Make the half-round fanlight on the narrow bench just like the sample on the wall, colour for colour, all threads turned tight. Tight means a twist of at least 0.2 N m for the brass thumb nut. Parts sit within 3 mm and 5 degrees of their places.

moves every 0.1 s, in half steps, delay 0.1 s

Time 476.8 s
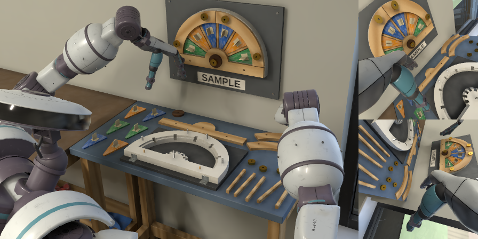C529 R584689557560572534447504585083t521486652i522625654m508554593e552685413 L480671627500600500419500441119t522514652i530370654m506370654e362677627

R474512470475504542500e502496526
R472506470477502540500e502494526
R472502470479500537500e501496520
R472496472482500533500e501496520
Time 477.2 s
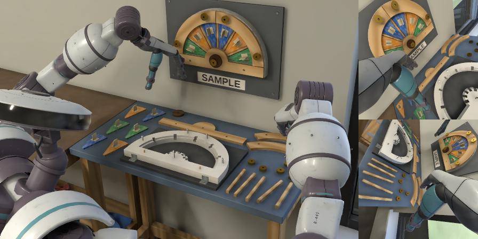C529 R577693550536592518449502586083t521486652i522625654m508554593e552684418 L480671627500600500419500441119t522514652i530370654m506370654e362677627

R474492474484498529500
R476492478484498527500
R479492480486496523500
R483492481489496519500
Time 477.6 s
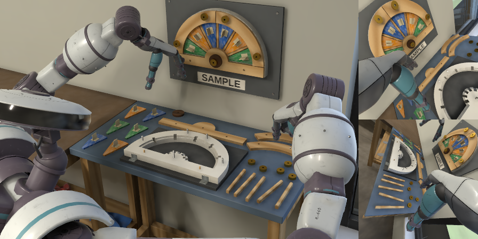C529 R571692544515599508448501585083t521486652i522625654m508554593e552683421 L480671626500600500419500441119t522514652i530370654m506370654e362677627

R485492483491496515500
R489492487493498512500
R491494491493498510500
R494496496
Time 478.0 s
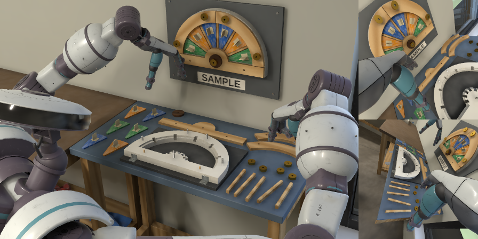C529 R567690540503600501446501584083t521486652i522625654m508554593e552683423 L480671626500600500419500441119t522514652i530370654m506370654e362677627

R498498498
hold
hold
hold
Lm500501500
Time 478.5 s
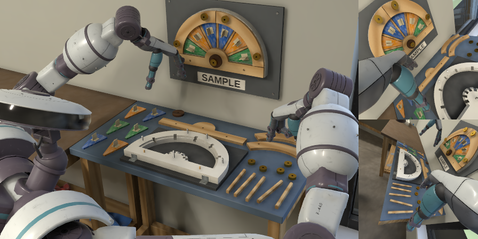C529 R566689539501600500445501584083t521486652i522625654m508554593e552682423 L480671626500600500419500441119t522514652i530370654m506370654e362677627

Li498500500m500518500
Li495500500m500549485
Li493500499m502565457
Li494500499m503551444
Lm503523458
